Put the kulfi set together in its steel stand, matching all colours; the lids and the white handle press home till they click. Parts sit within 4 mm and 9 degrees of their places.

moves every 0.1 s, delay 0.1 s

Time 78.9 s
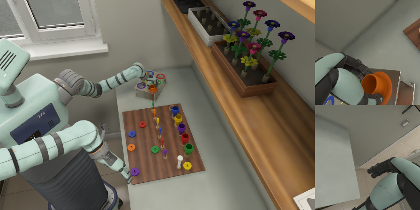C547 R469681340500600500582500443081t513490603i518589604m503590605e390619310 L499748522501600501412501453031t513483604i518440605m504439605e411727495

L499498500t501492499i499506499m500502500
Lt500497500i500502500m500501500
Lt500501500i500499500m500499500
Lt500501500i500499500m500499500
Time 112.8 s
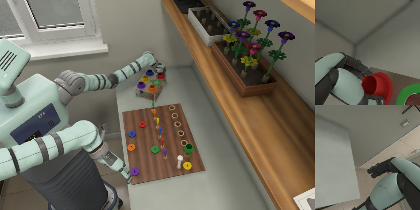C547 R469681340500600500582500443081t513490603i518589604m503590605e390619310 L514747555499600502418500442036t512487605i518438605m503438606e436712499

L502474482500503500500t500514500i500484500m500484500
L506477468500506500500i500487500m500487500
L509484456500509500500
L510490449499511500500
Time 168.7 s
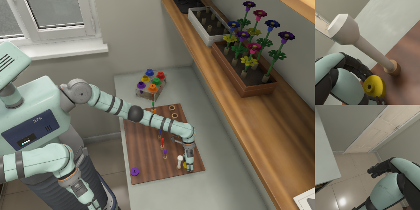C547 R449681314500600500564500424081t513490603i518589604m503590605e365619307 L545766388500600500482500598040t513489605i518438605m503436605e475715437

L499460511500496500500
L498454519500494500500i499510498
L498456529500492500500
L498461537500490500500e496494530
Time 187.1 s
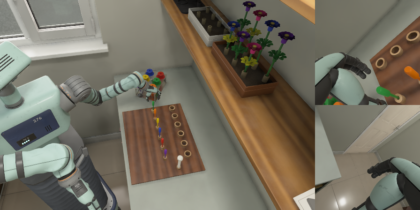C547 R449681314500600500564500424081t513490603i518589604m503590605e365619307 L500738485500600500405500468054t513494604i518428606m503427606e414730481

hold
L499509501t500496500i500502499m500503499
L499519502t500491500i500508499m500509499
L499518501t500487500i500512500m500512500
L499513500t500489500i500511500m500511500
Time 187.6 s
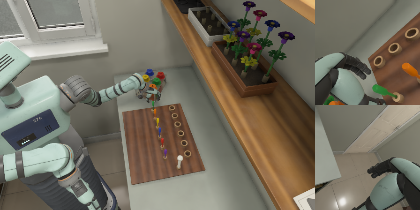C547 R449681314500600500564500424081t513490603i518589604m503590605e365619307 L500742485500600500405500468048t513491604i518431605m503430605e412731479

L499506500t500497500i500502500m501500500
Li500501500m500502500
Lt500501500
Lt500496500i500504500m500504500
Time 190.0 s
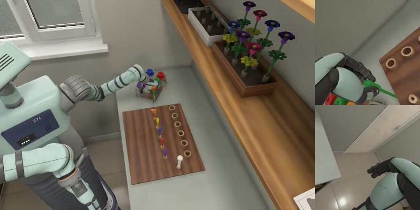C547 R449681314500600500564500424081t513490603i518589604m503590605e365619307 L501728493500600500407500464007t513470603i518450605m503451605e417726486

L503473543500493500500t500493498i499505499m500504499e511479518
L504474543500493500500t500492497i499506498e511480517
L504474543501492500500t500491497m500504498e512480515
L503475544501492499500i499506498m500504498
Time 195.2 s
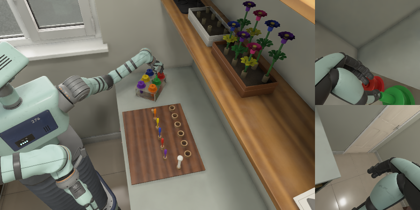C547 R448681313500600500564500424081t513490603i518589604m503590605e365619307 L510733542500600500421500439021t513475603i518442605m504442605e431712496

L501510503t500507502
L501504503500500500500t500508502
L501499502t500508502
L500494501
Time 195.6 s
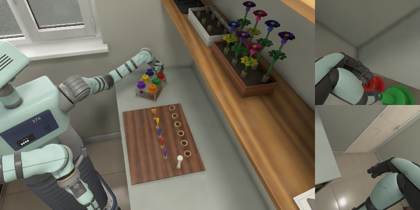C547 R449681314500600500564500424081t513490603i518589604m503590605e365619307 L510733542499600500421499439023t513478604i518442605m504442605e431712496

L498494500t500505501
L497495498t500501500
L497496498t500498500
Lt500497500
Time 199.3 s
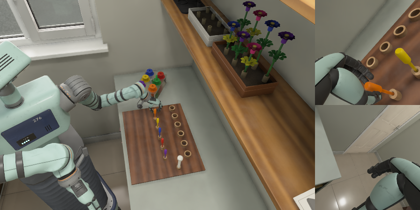C547 R449681314500600500564500424081t513490603i518589604m503590605e365619307 L503746469500600500401500484022t513478605i518443605m504443605e414734475

Lt500493498i500504499m500502499
Lt500497500i500504500m500504500
L499496501t500496500
L499486500i500504500
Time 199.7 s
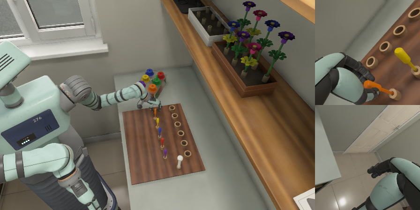C547 R449681314500600500564500424081t513490603i518589604m503590605e365619307 L503746469500600500401500484011t513472604i518449605m504448605e414734475

L499475501t500499499i500501499m500500499
L498468504500499500500t500495498i500503498m500500499
L498464510500498500500t501493498i500504499m500501499
L498464521500495500500i500504499e512485519
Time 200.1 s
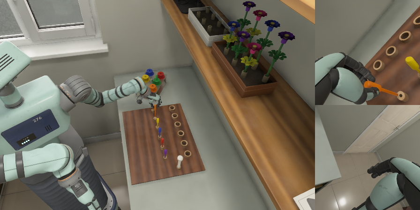C547 R449681314500600500564500424081t513490603i518589604m503590605e365619307 L503736470500600500401500483009t513471604i518450605m504449605e418731479

L497467533500492500500t501494498i500505499m500502499e508483520
L496471540500491500500t501493498i499506498m500503499e504482521
L496473542500490500500e502482519
L496474543500490500500t501492498i499506498m500503499
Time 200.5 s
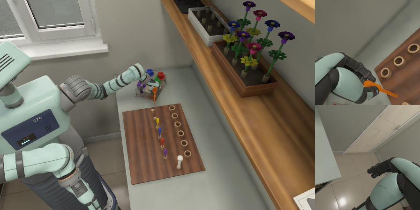C547 R449681314500600500565500424081t513490603i518589604m503590605e365619306 L502723485500600500404500472007t513470604i518451605m503450605e422724488

L496475543501490500500t501490497i500507498m500503499
L496475543501490500500
L496475543501490499500m500504499e504483513
L496477544501489499500i499508498e506485510
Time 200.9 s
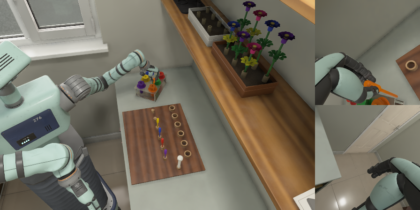C547 R449681315500600500565500424081t513490603i518589604m503590605e365619306 L502712504500600500409500458006t513469604i518451605m503450605e423714496

L496480543500490500500
L497487537500491500500
L497496529501493500500
L498507517501496500500
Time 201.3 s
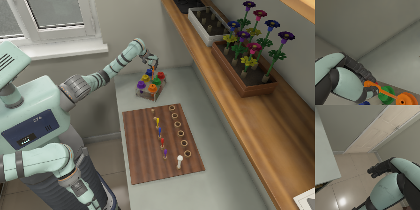C547 R449681315500600500564500424081t513490603i518589604m503590605e365619306 L501705522500600499416499445006t513470604i518452606m503451605e425707500

L498514506501498500500
L499510501
L499503499
hold
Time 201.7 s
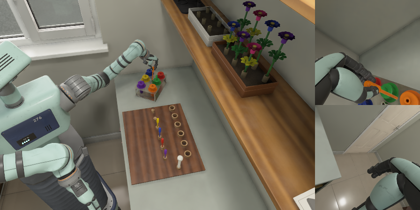C547 R449681315500600500564500424081t513490603i518589604m503590605e365619306 L501710525500600500418499443006t513470604i518452606m503451605e424710499

Lt501489497i500507497m501505498
L498500499501500499500
L496510495503500496500e495517489
L494520491504500494500e489528481
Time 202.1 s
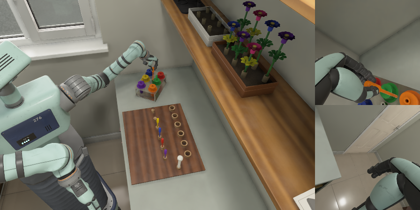C547 R449681315500600500564500424081t513490603i518589604m503590605e365619306 L501711525501600501418501443006t513470604i518452605m504451605e424710499

L495520493e490523483
L498515497501500498500
L499512500
L499510500
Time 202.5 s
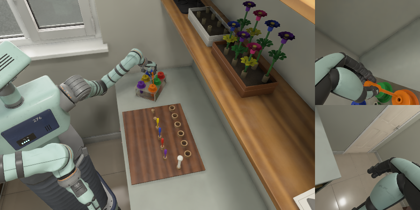C547 R449681314500600500564500424081t513490603i518589604m503590605e365619306 L500720522507600504418508443006t513470604i518452605m504451605e420720492

L499505500
hold
hold
hold
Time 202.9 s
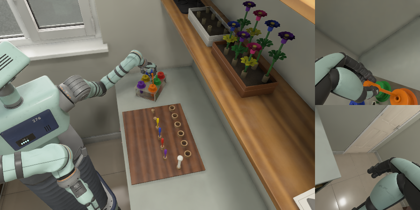C547 R449681314500600500564500424081t513490603i518589604m503590605e365619307 L499721522507600505418508443005t513470604i518453605m504451605e419721491

L500491501
L500478501
L501471505
L501472507
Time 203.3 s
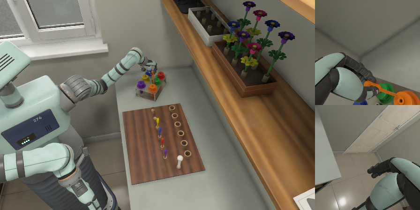C547 R449681315500600500565500424081t513490603i518589604m503590605e365619307 L500716523506600504418508443006t513470604i518453605m504451605e420718493

L500482504
L499492501
hold
L499499500
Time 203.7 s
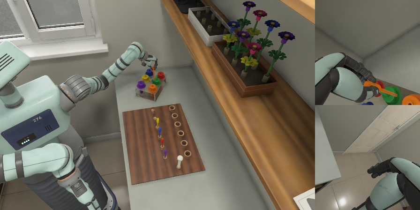C547 R449681314500600500564500424081t513490603i518589604m503590605e365619306 L501710525506600504418508443006t513470604i518453605m504451605e423713497

hold
hold
L497511495500500504500
L496522492499500508500
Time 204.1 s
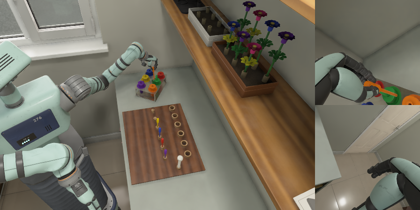C547 R449681315500600500564500424081t513490603i518589604m503590605e365619306 L501711525506600504418507443006t513470604i518453605m504451605e423713497

L497521494
L498516498500500502500e499510492
L499513499
L499509499
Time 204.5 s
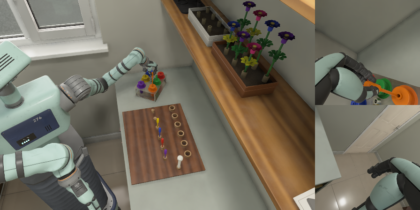C547 R449681314500600500564500424081t513490603i518589604m503590605e365619306 L500720523499600504418501443006t513470604i518453605m504451605e422717494

L499504500
L499500500
hold
hold
L498515500
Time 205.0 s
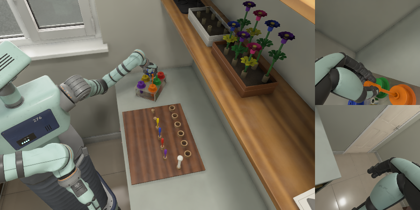C547 R449681315500600500564500424081t513490603i518589604m503590605e365619306 L500722522499600504418501443006t513470604i518453605m504451605e421718493

L498531500t502489496i499505498
L499534500
L499530500
L499518499
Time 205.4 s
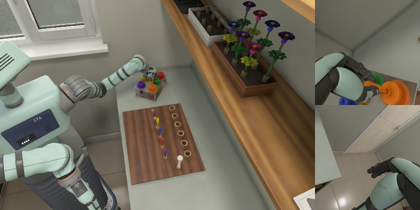C547 R449681315500600500564500424081t513490603i518589604m503590605e365619306 L500733523498600504418501443006t513470604i518452605m504451605e418723489

hold
hold
hold
L499499500t501492497i499505498m500504498
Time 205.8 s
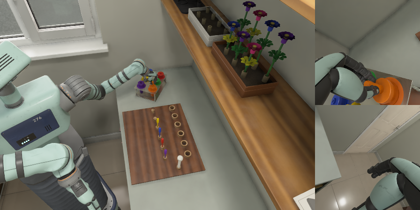C547 R449681314500600500564500424081t513490603i518589604m503590605e365619306 L500738522499600504418501443006t514470604i518452605m504451605e417725487

L499500500t500497499i500502499m500501499
Lt500501500i500499500m500499500
Lt500501500i500498500m500498500
L499499500t500502500i500498500m500498500
L499496500t500502500i500497500m500497500
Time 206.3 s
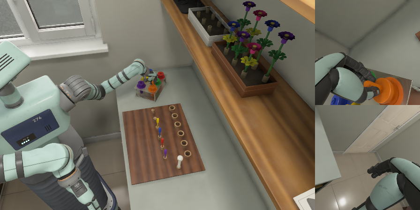C547 R449681314500600500564500424081t513490603i518589604m503590605e365619306 L500738522499600504418501443009t514471604i518450605m503450605e417725487

L499486500499500499500t500506500i500494500m500494500
L499477501498500499500t500507500i500493500m500493500
L504480505498500499500
L509488509498500499500t499503500
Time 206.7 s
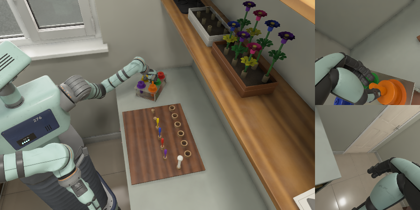C547 R449681315500600500564500424081t513490603i518589604m503590605e365619306 L500733523499600502418501443019t513476604i518445605m503444605e418723489

L508496509
L505502505
L502507502
L499509500e501506494
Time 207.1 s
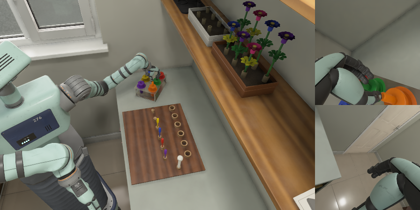C547 R449681315500600500564500424081t513490603i518589604m503590605e365619306 L503732526500600500418500443025t513479604i518442605m503442605e422720491

L498511500t500501500
L498515501
L500515502
L501513503t500505502
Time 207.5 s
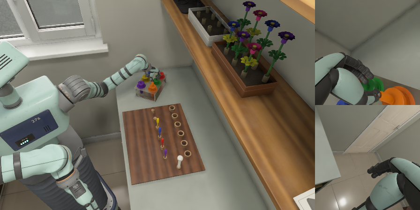C547 R448681314500600500564500424081t513490603i518589604m503590605e365619307 L503733525501600500418501443021t513476603i518442605m503442605e422721490

L502509503t500507503
L501504503t500507503
L501499502500500500500t499507502
L500494501t499507502
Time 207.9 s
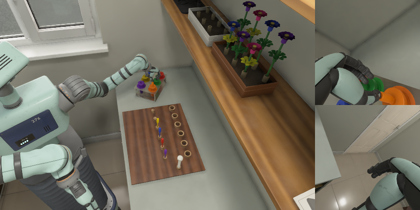C547 R449681314500600500564500424081t513490603i518589604m503590605e365619307 L503733526500600500418500443023t513477604i518442605m503442605e423721490

L498494500
Lt500501500
L497496498t500497499
Lt500496499
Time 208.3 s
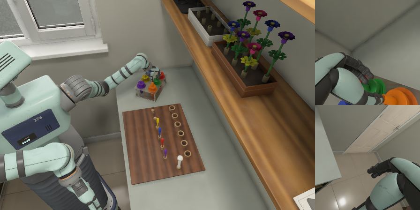C547 R449681315500600500564500424081t513490603i518589604m503590605e365619306 L504732526500600500418500443029t512484606i518442605m503442605e422720491

Lt500497499
hold
L500499500
L500499500
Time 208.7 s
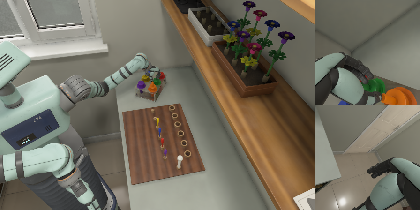C547 R449681314500600500564500424081t513490603i518589604m503590605e365619306 L504732526500600500418500443025t513480605i518442605m503442605e422720491

hold
hold
L499490492500502500500t500504500i500496500m500497500
L500483481500505500500t500506500i500494500m500495500
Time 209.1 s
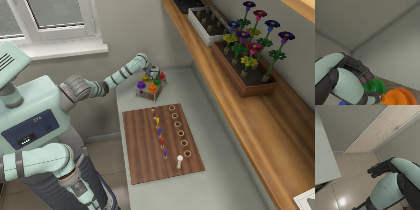C547 R449681314500600500564500424081t513490603i518589604m503590605e365619306 L504732526500600500418500443025t513479604i518442605m503442605e423720491

L501485466500508500500t500505500
L501491453500511500500
L501496447499513500500
L502499446499513500500e502510490
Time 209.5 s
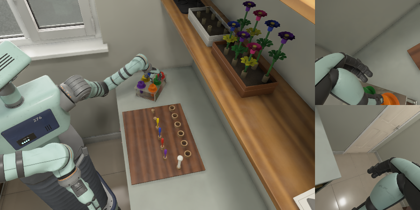C547 R449681315500600500564500424081t513490603i518589604m503590605e365619306 L504727512500600501412501453035t512485604i518436605m503437605e422721490

L502500445499513500500e504511489
L502501445499514500500e504509490
L502502445499514500500e506507490
L502502445499513500500e508507489
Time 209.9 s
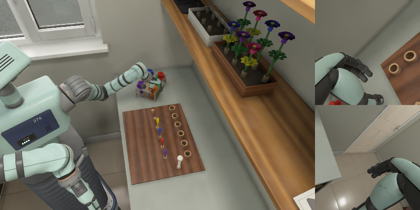C547 R449681314500600500564500424081t513490603i518589604m503590605e365619306 L505727488500600501404501471036t512485604i518436605m503437605e423726486

L502503445499513500500e510507489
L502504445499514500500e511507488
L501508449499513500500e510509485
L501512455499511500500e507510483
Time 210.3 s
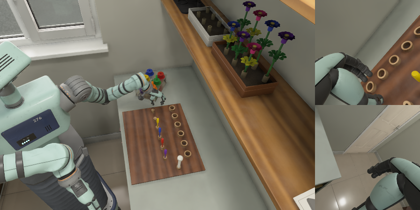C547 R449681314500600500564500424081t513490603i518589604m503590605e365619307 L506729464500600501400501491036t512485604i518436605m503437605e427729481

L500516470499507500500e500510485
L499518486500504500500e493508488
L499512496
hold
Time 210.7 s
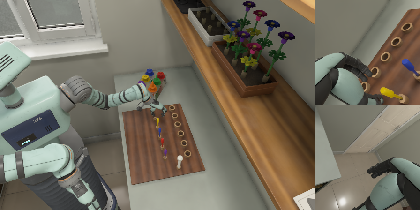C547 R449681314500600500564500424081t513490603i518589604m503590605e365619307 L507737451500600501400500502036t512485604i518436605m503437605e427733474

hold
hold
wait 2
L498498500
L497497500
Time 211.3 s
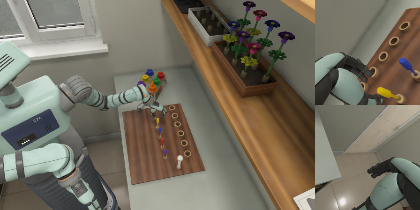C547 R449681314500600500564500424081t513490603i518589604m503590605e365619307 L507738450500600501400500503036t512485604i518436605m503437605e426733474

hold
hold
hold
L499511500t500494500i500505500m500505500
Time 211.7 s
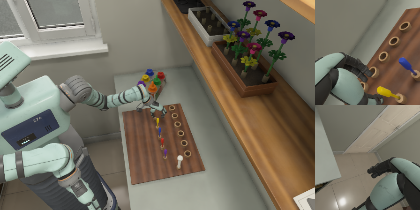C547 R449681314500600500564500424081t513490603i518589604m503590605e365619307 L507737450500600501400500503036t512485604i518436605m503437605e426733474

L499522501t500488500i500511500m500510500
L498520501t500487500i500511500m500511500
L498513500t500489500i499512500m500511500
L499506500t501497499i499502500m500501500
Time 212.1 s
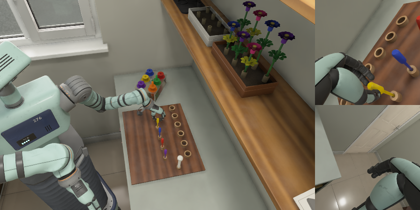C547 R449681314500600500564500424081t513490603i518589604m503590605e365619307 L507745451500600501400500503015t512474605i518446605m503446605e422735472

Lt500499500i500501500m500501500
Li500501500
Lt500495499i500505499m500503500
Lt501490497i500508498m500504499
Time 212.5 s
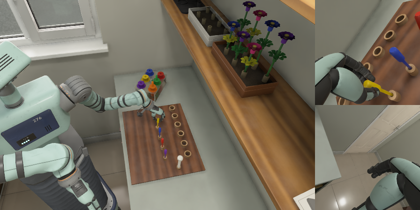C547 R449681314500600500564500424081t513490603i518589604m503590605e365619307 L507747451500600501400500503011t513472605i518449605m503448605e421735472

L498496500t501490497
L498485500
L498473501t501491497i499506498m500504499
L498466506500498500500
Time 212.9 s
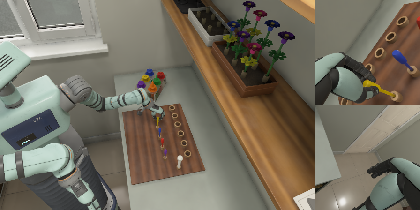C547 R449681314500600500564500424081t513490603i518589604m503590605e365619307 L507743451500600501400500503006t513470604i518452605m503450605e422735472

L496464514499496500500t501490497i499507498
L493468528499493500500m501504498e506488517
L490474541500490500500e497487519
L489479547501489500500e491486520
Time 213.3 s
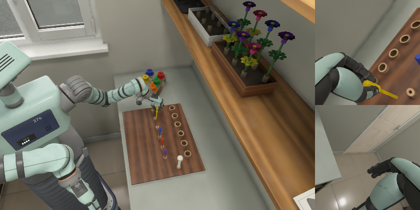C547 R449681314500600500565500424081t513490603i518589604m503590605e365619307 L505729460500600500400500495006t513469604i518452605m503450605e427730479

L488481549501488500500e489486519
L488481549500488500500e490486518
L489482549500488500500e490486517
L489483549501488500500e491486515
